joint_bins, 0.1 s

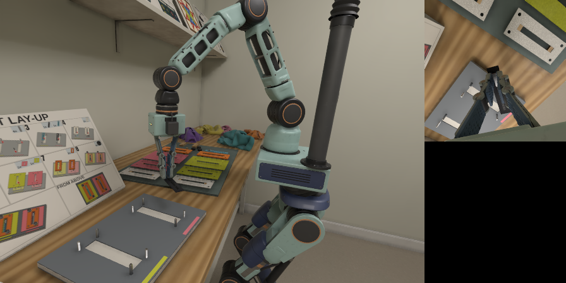R joints -27 25 18 113 -10 45 89, 362 291 98, 0 0 -100, -63 -78 0, 9. Torso joints 335. Base. Camera 47 845 359, 29 -93 -24, -95 -31 6

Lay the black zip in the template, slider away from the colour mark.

124 134 131 119 125 132 121 13 128 128 128 128
